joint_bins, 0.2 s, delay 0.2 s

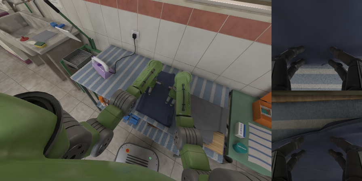R joints -8 -1 54 54 50 -134 -108, 536 -135 854, 1 0 -100, -97 25 -1, 59, tips 18 -38 147, 18 38 147, -18 37 147, -18 -38 146. L joints -18 16 61 16 37 -113 40, 582 37 856, 0 0 -100, -97 26 0, 58, tips 18 37 147, 18 -37 146, -18 -37 146, -18 38 146. Torso joints 710. Base. Camera 103 19 1544, 53 15 -83, 27 -96 0

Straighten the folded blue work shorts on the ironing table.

128 128 128 127 129 127 128 120 128 128 128 128 128 128 128 128 128 128 128 128 128 128 128 128 128 128 128 119 128 128 128 128 128 128 128 128 128 128 128 128 128 128 128 128
